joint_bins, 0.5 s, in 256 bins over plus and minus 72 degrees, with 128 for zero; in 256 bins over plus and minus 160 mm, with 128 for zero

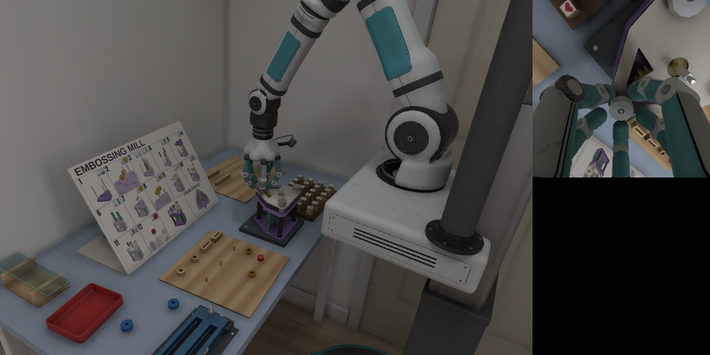R joints 6 26 125 0 29 -100, 477 -45 144, 0 0 -100, -7 100 0, 32, tips 0 -24 146, 24 -8 147, 14 20 146, -15 19 146, -23 -8 147. Torso joints 721. Base. Camera -65 792 686, 47 -75 -46, -83 -55 5

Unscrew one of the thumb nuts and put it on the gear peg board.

128 128 129 129 127 228 54 128 127 129 128 128 128 128 128 128 127 129 128 128 128 128 128 128 128 128
